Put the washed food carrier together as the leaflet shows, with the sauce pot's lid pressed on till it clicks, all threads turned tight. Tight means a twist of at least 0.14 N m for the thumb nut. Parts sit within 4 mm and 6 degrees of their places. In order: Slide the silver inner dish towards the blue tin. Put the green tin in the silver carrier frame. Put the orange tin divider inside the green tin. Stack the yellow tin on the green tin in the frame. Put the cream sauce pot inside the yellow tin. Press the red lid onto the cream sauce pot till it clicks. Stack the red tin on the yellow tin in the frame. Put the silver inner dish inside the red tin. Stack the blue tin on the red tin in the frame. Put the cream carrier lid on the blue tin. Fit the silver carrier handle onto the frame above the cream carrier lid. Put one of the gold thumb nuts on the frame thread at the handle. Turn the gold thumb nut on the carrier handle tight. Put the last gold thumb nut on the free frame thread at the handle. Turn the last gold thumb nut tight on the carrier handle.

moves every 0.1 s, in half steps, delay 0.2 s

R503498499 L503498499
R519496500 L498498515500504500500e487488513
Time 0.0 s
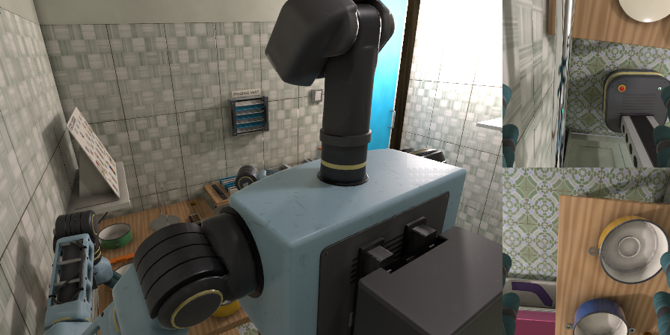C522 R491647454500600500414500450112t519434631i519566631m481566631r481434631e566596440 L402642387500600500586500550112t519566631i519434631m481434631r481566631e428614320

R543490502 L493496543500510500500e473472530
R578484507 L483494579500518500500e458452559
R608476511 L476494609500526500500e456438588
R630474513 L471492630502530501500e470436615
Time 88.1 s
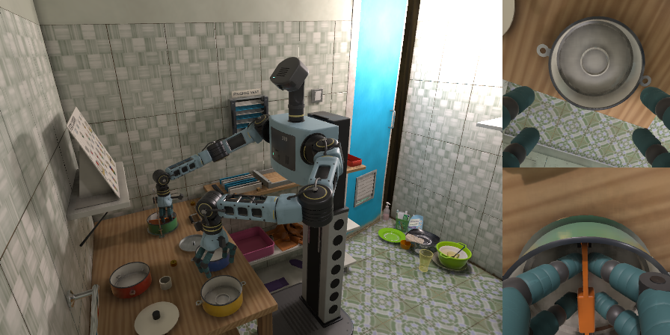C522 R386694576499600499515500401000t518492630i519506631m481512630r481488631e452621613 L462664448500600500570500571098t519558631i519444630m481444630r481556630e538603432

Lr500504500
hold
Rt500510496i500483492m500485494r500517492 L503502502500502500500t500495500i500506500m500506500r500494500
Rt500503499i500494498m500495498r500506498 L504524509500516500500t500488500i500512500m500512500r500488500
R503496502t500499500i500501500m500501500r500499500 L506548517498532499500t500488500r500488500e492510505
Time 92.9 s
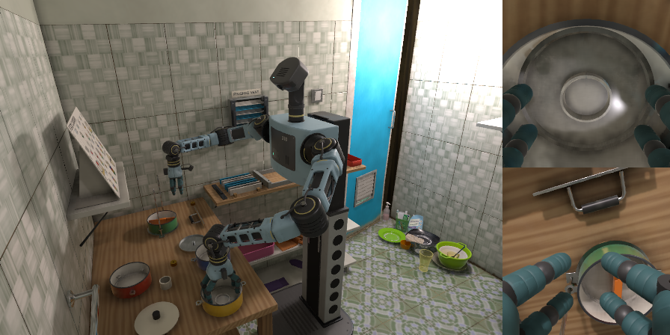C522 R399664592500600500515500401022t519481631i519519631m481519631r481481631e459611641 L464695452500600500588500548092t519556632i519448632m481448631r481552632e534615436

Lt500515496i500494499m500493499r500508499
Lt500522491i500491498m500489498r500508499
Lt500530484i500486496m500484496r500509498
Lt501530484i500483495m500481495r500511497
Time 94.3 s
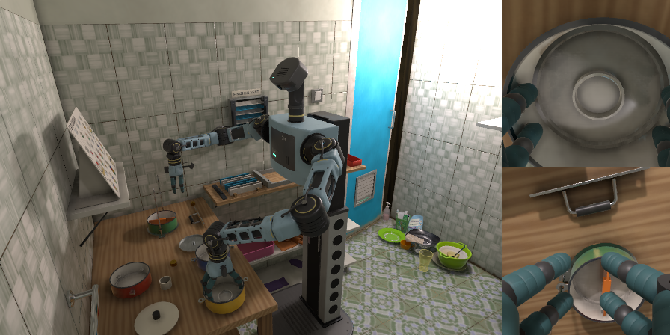C522 R402659588500600500522500402022t519481631i519519631m481519631r481481631e458610640 L464692452500600500588500547096t518567631i519454633m481455633r481565630e535613435

R573396418498456499500e470464465 L504364493500540500500
R573396418498456499500e465446461 L503360495500542500500
R573396418500456500500e465428461 L503360495500542500500
R574396416501456498500e467420454 L505358496500542500500
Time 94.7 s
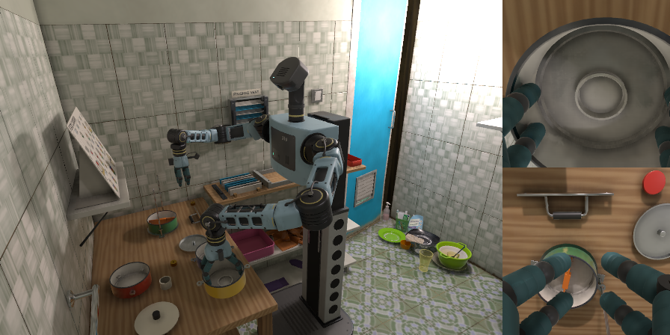C522 R414641573500600500546500411022t519481631i519519631m481519631r481481631e454605636 L464671451501600501596499529096t518568630i519456634m481457634r481567630e538604432

R574396416501458498500e467414445 L505358496500542500500
R573396418501458498500e473408440 L505362496500542500500e497468498
R573396418499458497500e480402437 L505378496500538500500e489458498
R573394418498456499500e489394433 L503398495500532500500
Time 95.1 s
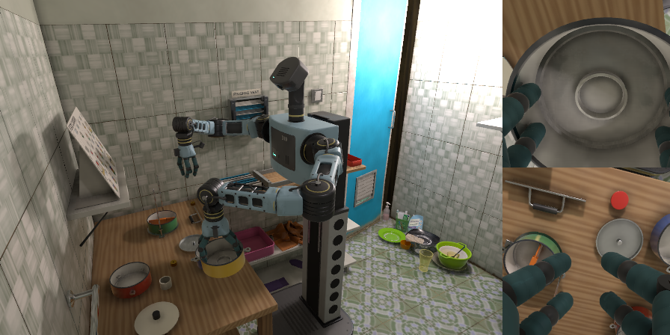C522 R425625560500600500565500424022t519481631i519519631m481519631r481481631e449592628 L464649451500600500600500506096t518569630i519456634m481457634r481567630e538596430

R573396418498456499500e499388432 L504432498
R575398419500456500500e508388428 L503462499
R572408419500454500500e518390427 L502484501500504500500
R572422419500454500500e522406425 L502494501
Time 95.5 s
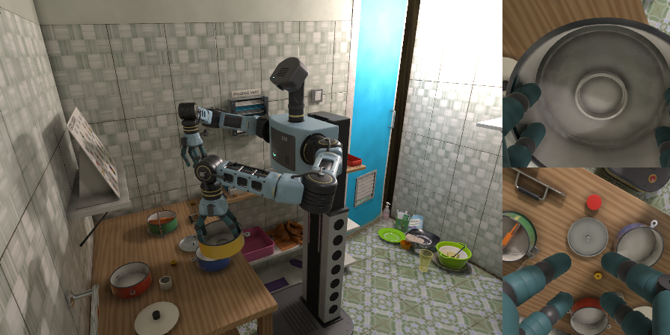C522 R436609546500600500582500442022t519481631i519519631m481519631r481481631e447574617 L465634450500600500600500490096t518569630i519456634m481457634r481567630e538591430

R579438412498458499500e521430415
R584454406498462499500e519452406
R580470410498468499500
R570484423498472499500
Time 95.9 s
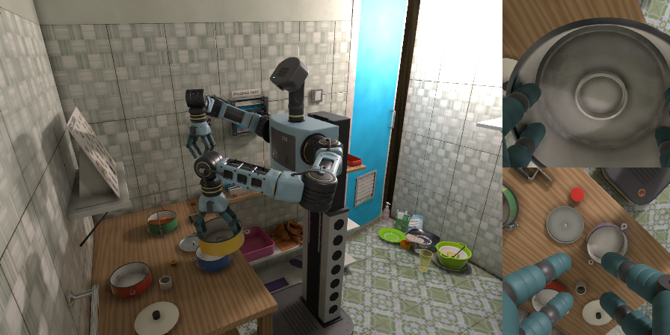C522 R448596532500600500593500464022t519481631i519519631m481519631r481481631e451561604 L465633450500600500599500489096t518569630i519456634m481457634r481567630e538591430

R547494449
R526498476498490499500
hold
hold
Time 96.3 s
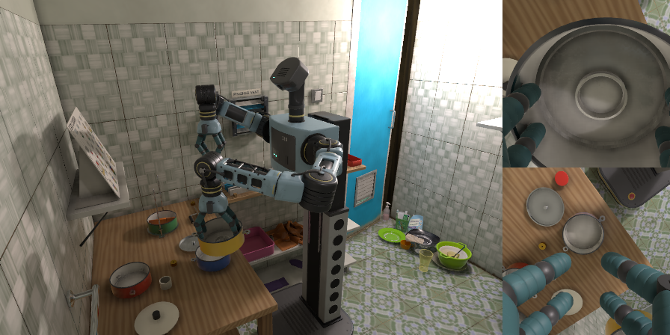C522 R458594520500600501597500477022t519481631i519519631m481519631r481481631e453559594 L465633449500600501599500489096t518569630i519456634m481457634r481567630e538591430

hold
hold
hold
hold
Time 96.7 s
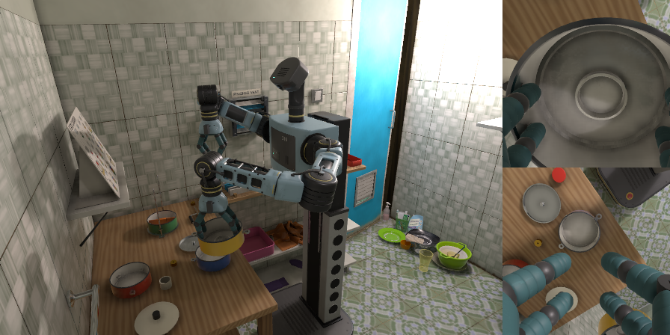C522 R458594520501600500598499478022t519481631i519519631m481519631r481481631e453559594 L465633450500600501599500489096t518569630i519456634m481457634r481567630e538591430

L501498505
hold
hold
hold
hold
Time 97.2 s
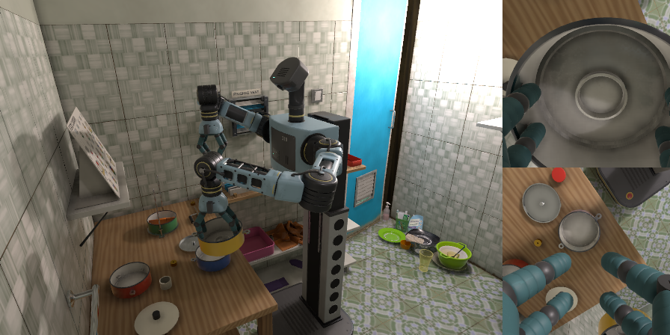C522 R458594520501600500598499478022t519481631i519519631m481519631r481481631e452559594 L465633450500600501599500489096t518569630i519456634m481457634r481567630e538591430

B499500497
B498500488
B495500475
B492500462
B490501450
